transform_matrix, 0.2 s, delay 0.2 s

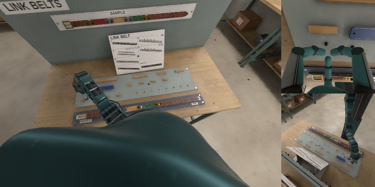R 309 501 37, -1 -1 -100, 2 -100 1, 15, tips 0 -16 137, 13 8 136, -14 8 136. Base. Head 19 62. Camera 91 22 743, 44 15 -89, 33 -95 0
matrix: 1.000 0.016 -0.007 0.309 0.016 -1.000 -0.006 0.501 -0.007 0.006 -1.000 0.037; gripper: 0.015; thumb: 0.000 -0.016 0.137; index: 0.013 0.008 0.136; middle: -0.014 0.008 0.136
base: 0.000 0.000 0.000
head: 0.332 1.089

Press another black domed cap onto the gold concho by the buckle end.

matrix: 1.000 -0.028 0.001 0.315 -0.028 -1.000 -0.003 0.511 0.001 0.003 -1.000 0.029; thumb: 0.000 -0.017 0.137; middle: -0.013 0.008 0.136
head: 0.329 1.089
